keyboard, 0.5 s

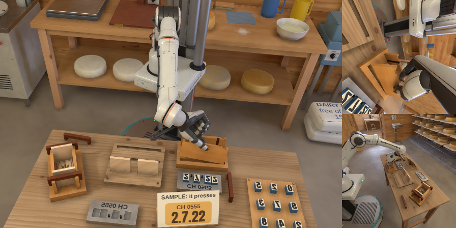R 194 967 918, 66 72 -20, 5 23 97, 0, tips 21 53 176, 23 79 178, 9 64 89, -14 61 79, -31 60 72. Base. Camera 1074, 4 66 75, 100 -6 0

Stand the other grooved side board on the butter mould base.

> d3 f2 s13 i9 e1 l1
